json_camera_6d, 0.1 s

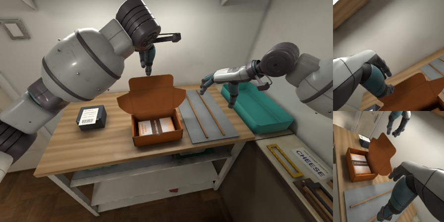R 217 -58 635, -4 62 79, -80 -49 34, 113, tips 22 -7 153, 30 124 154, 6 127 154. L -78 -180 605, -5 56 83, 19 82 -55, 28, tips 21 -34 153, 30 -82 155, 6 -82 155. Base. Head -11 42. Camera 595, 0 -74 -67
{"right": {"position": [0.217, -0.058, 0.635], "rotation": [-0.596, 0.616, -0.516, -0.802, -0.491, 0.340], "gripper": 0.113, "thumb": [0.022, -0.007, 0.153], "index": [0.030, 0.124, 0.154], "middle": [0.006, 0.127, 0.154]}, "left": {"position": [-0.078, -0.180, 0.605], "rotation": [0.980, -0.133, 0.145, 0.192, 0.815, -0.546], "gripper": 0.028, "thumb": [0.021, -0.034, 0.153], "index": [0.030, -0.082, 0.155], "middle": [0.006, -0.082, 0.155]}, "base": [0.000, 0.000, 0.000], "head": [-0.192, 0.733]}

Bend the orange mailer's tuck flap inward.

{"right": {"position": [0.217, -0.058, 0.635], "rotation": [-0.596, 0.616, -0.516, -0.802, -0.490, 0.341], "gripper": 0.095, "thumb": [0.022, 0.003, 0.153], "index": [0.030, 0.115, 0.154], "middle": [0.006, 0.117, 0.154]}, "left": {"position": [-0.077, -0.164, 0.621], "rotation": [0.980, -0.134, 0.144, 0.193, 0.802, -0.566], "gripper": 0.018, "thumb": [0.021, -0.040, 0.153], "index": [0.030, -0.077, 0.155], "middle": [0.006, -0.077, 0.155]}, "base": [0.000, 0.000, 0.000], "head": [-0.194, 0.733]}
